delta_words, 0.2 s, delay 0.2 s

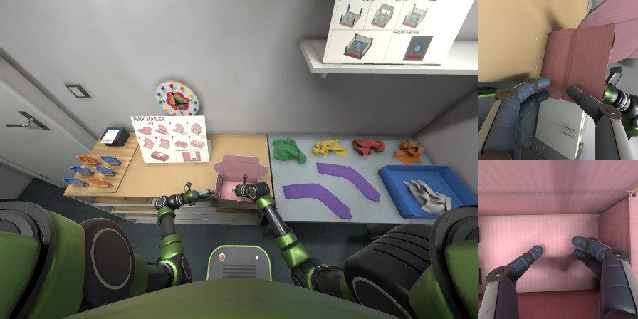R 30 864 360, 7 92 39, 100 -6 -3, 46, tips 0 -33 146, 12 30 147, -12 30 146. L -145 820 321, 82 48 32, 49 -87 6, 25, tips 0 21 145, 12 -21 147, -12 -21 146. Base. Camera 1687, 0 83 55, 100 0 0

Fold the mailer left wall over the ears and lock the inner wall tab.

R right 2 down 12 near 3 tipnear 1 tipright 1 close 22t500508498i500494499m500495499 L right 34 down 12 away 17 tipaway 4 cw 3 tipleft 13 open 3t500503501i500500500m500500500 B500500500
